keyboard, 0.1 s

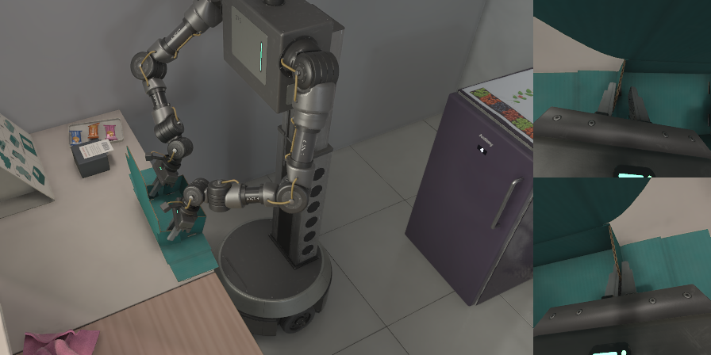R -371 1422 1407, -52 81 -26, -44 0 90, 2. L -276 1406 1197, -48 87 -10, -25 -3 97, 23. Base. Camera 1457, 2 69 73, 100 -3 0

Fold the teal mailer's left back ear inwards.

R> x2 L> a4 w9 i1 q2 z8
